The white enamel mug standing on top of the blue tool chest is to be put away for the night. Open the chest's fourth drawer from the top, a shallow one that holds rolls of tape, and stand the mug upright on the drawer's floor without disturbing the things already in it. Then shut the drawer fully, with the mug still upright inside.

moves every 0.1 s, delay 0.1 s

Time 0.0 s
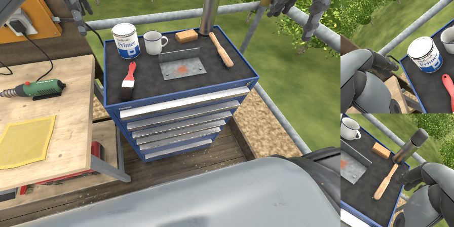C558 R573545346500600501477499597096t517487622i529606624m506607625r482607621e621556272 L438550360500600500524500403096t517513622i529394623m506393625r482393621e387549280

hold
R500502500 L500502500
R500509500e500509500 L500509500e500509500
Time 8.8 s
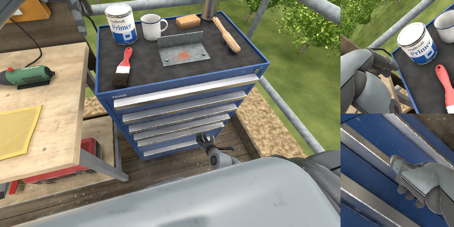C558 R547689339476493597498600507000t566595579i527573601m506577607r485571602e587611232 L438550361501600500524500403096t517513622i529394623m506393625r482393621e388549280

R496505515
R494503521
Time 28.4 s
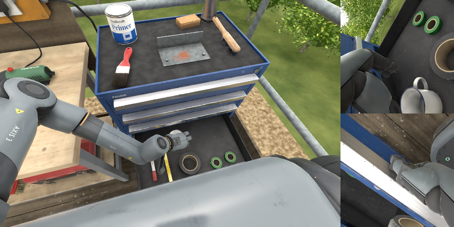C558 R564684269476494597498600505000t566595579i527574601m506576606r485570602e603581210 L505665311488592536404498474096t517513622i529398625m506393625r482393621e417565298

R489499547m500501502r500501500 L500501501
R487499552
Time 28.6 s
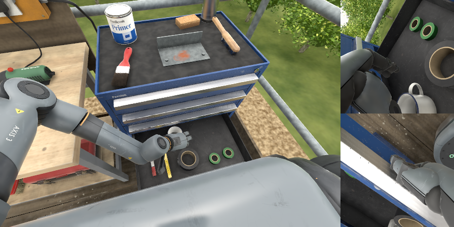C558 R562684277476495597498600505000t566595579i527574601m506576606r485570602e603582212 L505665312488592536404498474096t517513622i529397625m506393625r482393621e417565298

R487499555t501500500
R487499555
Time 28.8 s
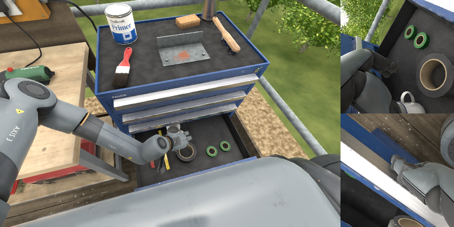C558 R559684287476495597498600505000t566596579i527574601m506576607r485571602e603585214 L505666311488592536404498474096t517513622i529397625m506393625r482393621e417565298

R487499554e490521510
R487499554e488523511
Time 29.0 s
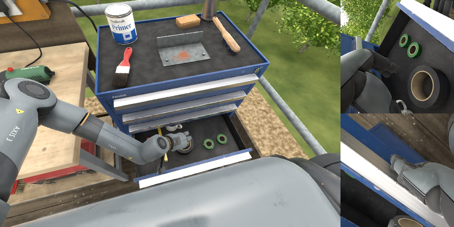C558 R557684298476494597498600505000t567595579i527574601m506576607r485571602e602589216 L505666312488592536404498474096t517513622i529397625m506393625r482393621e417565298

R487499554e487524513
R487499554m500502501e485525515
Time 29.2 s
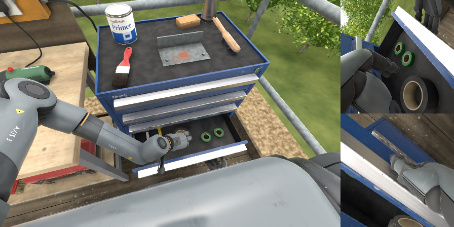C558 R554684309476494597499600506000t567595579i527574601m506576607r485571602e599593218 L505665311488592536404498474096t517513622i529397625m506393625r482393621e417565298

R487499553e482525516
R487499553e479526518
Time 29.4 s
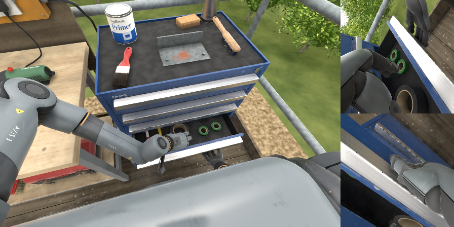C558 R552683317476494597499600506000t567595579i527574601m506576607r485571602e596598221 L505665311488592536404498474096t517513622i529397625m506393625r482393621e417565298

R487499552501500500500m500502502e477526519
R487499551e476525519
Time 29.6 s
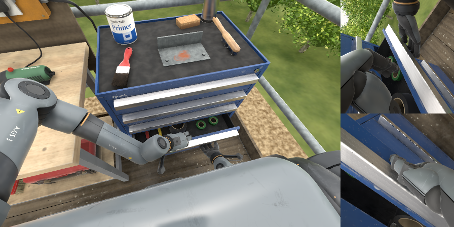C558 R549684331476494597499600506000t567595579i527574601m506576607r485571602e592604225 L505666311488592536404498474096t517513622i529397625m506393625r482393621e417565298

R489500545e476522518
R491500537e478517516
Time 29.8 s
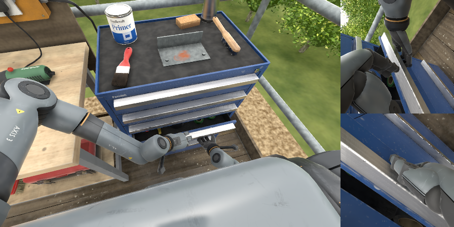C558 R546683341476494597499600506000t567595579i527574601m506577608r485571602e587609229 L505665311488592536404498474096t517513622i529397625m506393625r482393621e417565298

R493500527e483512513
R495499520m500501500e487509509
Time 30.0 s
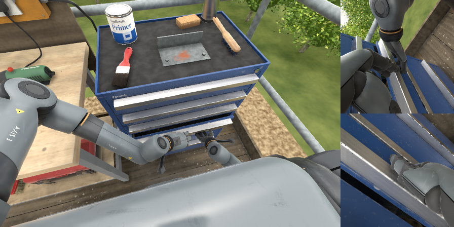C558 R545684348476493597499600506000t567595579i527574601m506577608r485571602e583613232 L505666311488592536404498474096t517513622i529397624m506393625r482393621e417565298

R496500516e489507507
R496500514e490506507
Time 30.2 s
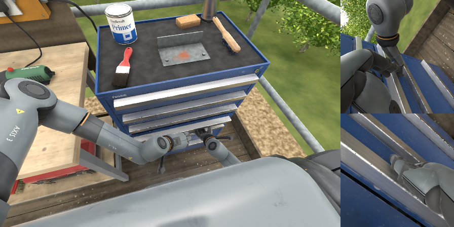C558 R544683352476494597499600506000t567595579i527574601m506577608r485571602e580615234 L505666311488592536404498474096t517513622i529397624m506393625r482393621e417565298

R496500512m500499500e491505506
R498500510m500499499e492504505
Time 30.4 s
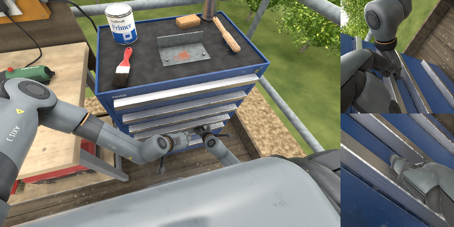C558 R543683354476493597499600507000t567595579i527574601m506578608r485571602e578616236 L506666311488592536404498474096t517513622i529397624m506393625r482393621e417565298

R499499507e495503503
Re499501503
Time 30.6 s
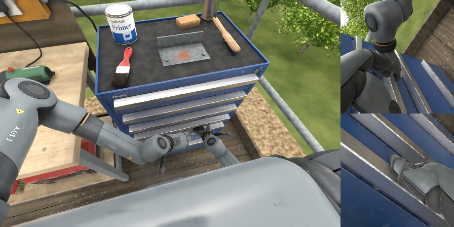C558 R542684355476494597499600505000t567595579i527574601m506576606r485571602e576617237 L505666312488592536404498474096t517513622i529397624m506393625r482393621e417565298

Re502500504
Rm500501502e503500504
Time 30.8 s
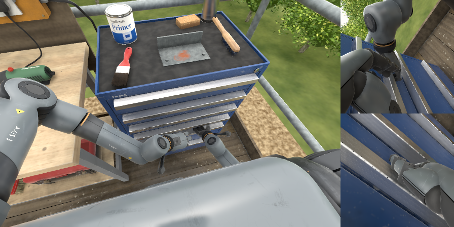C558 R543684356476495597498600505000t567595579i527574601m506575606r485571602e575617237 L506665312488592536404498474096t517513622i529397624m506393625r482393621e417565298

Rm500502503e503500504
Re504499505
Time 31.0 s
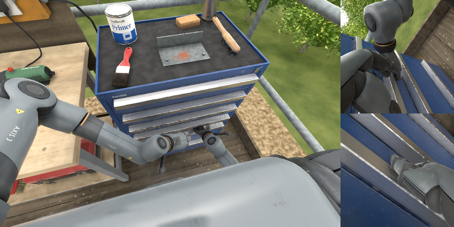C558 R542684356476495597498600505000t567595579i527574601m506575606r485571602e575617237 L505665312488592536404498474096t517513622i529397624m506393625r482393621e417565298

Rm500503503e505499505
Re505500505
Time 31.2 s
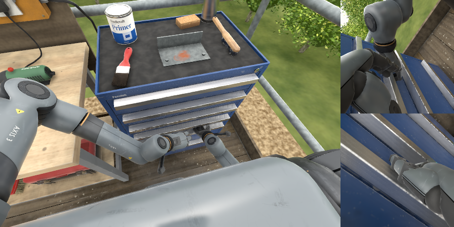C558 R543684356476495597498600505000t567595579i527574601m506575606r485571602e575617237 L505665312488592536404498474096t517513622i529397624m506393625r482393621e417565298

Rm500504503e505500505
Re505499505
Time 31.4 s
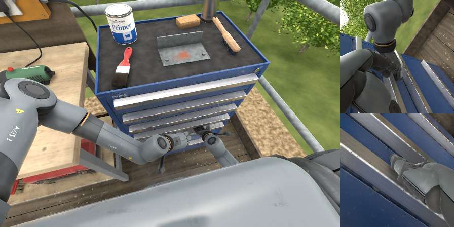C558 R543684356476495597498600505000t567595579i527574601m506575607r485571602e575617237 L505665312488592536404498474096t517513622i529397624m506393625r482393621e417565298

Re505499506
Re505499506
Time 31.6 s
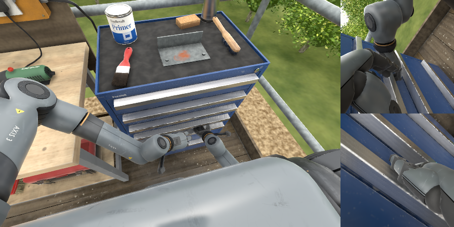C558 R543684356476495597498600505000t567595579i527574601m506575607r485571602e575617237 L505665312488592536404498474096t517513622i529396624m506393625r482393621e417565298

R499497506502500500500m500505503e505499506
Re504500505
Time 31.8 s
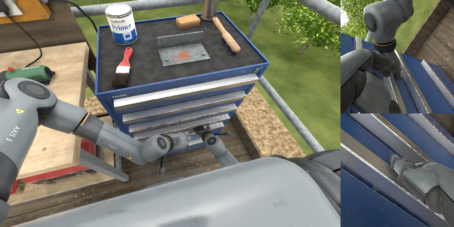C558 R543684356476495597498600505000t567595579i527574601m506575607r485571602e575617237 L505665312488592536404498474096t517513622i529396624m506393625r482393621e417565298

hold
Rm500505503
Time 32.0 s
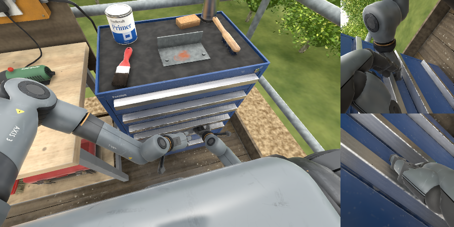C558 R543684356476495597498600505000t567595579i527574601m506575607r485571602e575617236 L505665312488592536404498474096t517513622i529396624m506393625r482393621e417565298

hold
R499499504m500505503
R500501501
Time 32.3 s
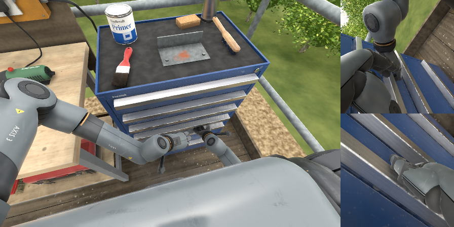C558 R543684356476495597498600505000t567595579i527574601m506575607r485571602e575617236 L505665312488592536404498474096t517513622i529396624m506393625r482393621e417565298

R500507500m500505503
R499513500
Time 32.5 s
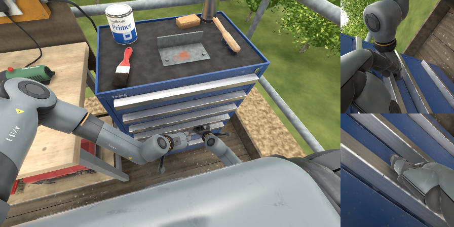C558 R543684355476495597498600505000t567595579i527574601m506576607r485571602e576617237 L506665312488592536404498474096t517513622i529396624m506393625r482393621e417565298

R499516500
R500515500m500503501
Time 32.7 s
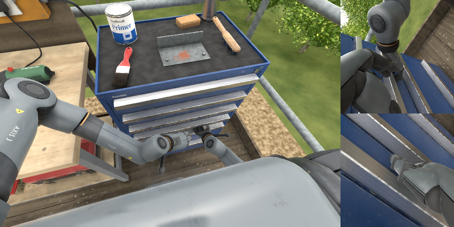C558 R543687355476494597498600506000t567595579i527574601m506578609r485571602e580616240 L505665311488592536404498474096t517513622i529396624m506393625r482393621e417565298

R502510495
R503504487m500502500
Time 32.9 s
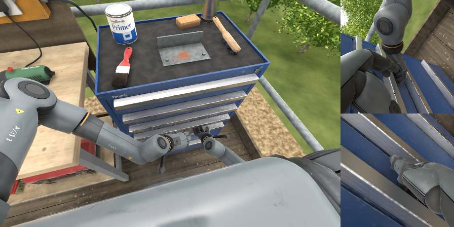C558 R543690355476493597498600506000t567595579i527574601m506578609r485571602e582615245 L505665311488592536404498474096t517513622i529396624m506393625r482393621e417565298

R506501475m500498499
R509499464m500496498
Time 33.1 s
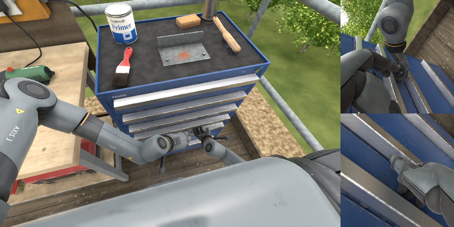C558 R543691352476493597498600506000t567595579i527574601m506581609r485571602e584615244 L506665311488592536404498474096t517513622i529396624m506393625r482393621e417565297

R511498459
R511497458
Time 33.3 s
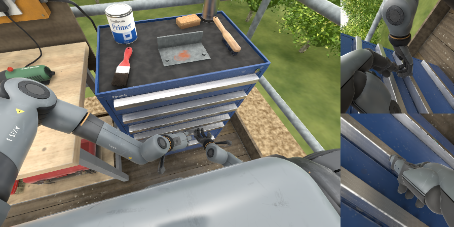C558 R545691345476493597499600506000t567595579i527574601m506579608r485571602e587612240 L506665311488592536404498474096t517513622i529396624m506393625r482393621e417565298

R508497465
R505499475
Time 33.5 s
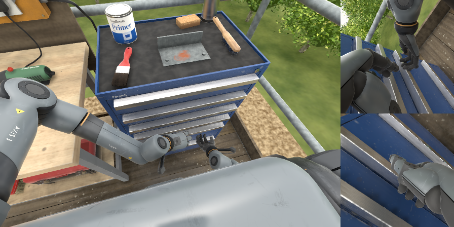C558 R548691336476494597498600506000t567595579i527574601m506577607r485571602e591609235 L506665311488592536404498474096t517513622i529396624m506393625r482393621e417565298

R503500487
hold
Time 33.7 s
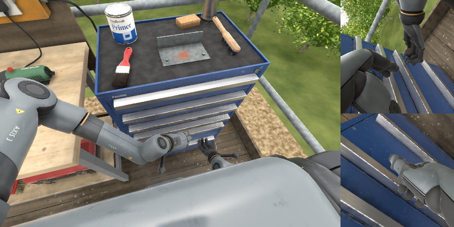C558 R549690330476493597498600506000t567595579i527574601m506577607r485571602e593606232 L506665311488592536404498474096t517513622i529396624m506393625r482393621e417565298

hold
hold
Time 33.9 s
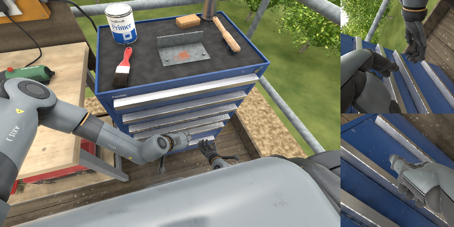C558 R549690328476493597498600506000t567595579i527574601m506577607r485571602e593606232 L505665311488592536404498474096t517513622i529396624m506393625r482393621e417565298

hold
hold
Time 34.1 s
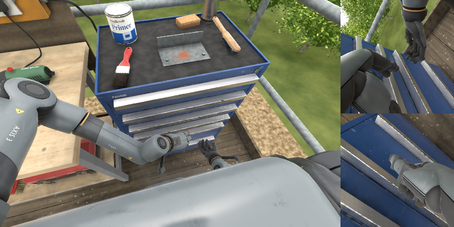C558 R549690329476493597498600507000t567595579i527574601m506577607r485571602e593606232 L505665311488592536404498474096t517513622i529396624m506393625r482393621e417565298

hold
hold
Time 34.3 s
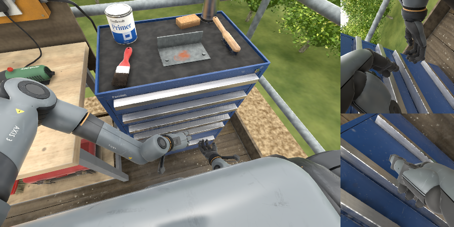C558 R549690329476493597498600507000t567595579i527574601m506577607r485571602e593606232 L505665311488592536404498474096t517513622i529396624m506393625r482393621e417565298

hold
hold
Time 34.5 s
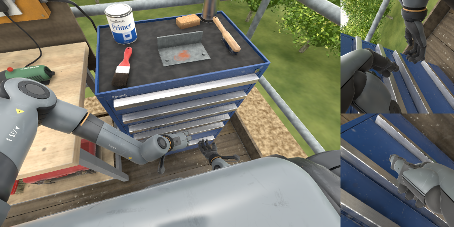C558 R549690329476493597498600507000t567595579i527574601m506577607r485571602e593606232 L505665311488592536404498474096t517513622i529396624m506393625r482393621e417565298

done
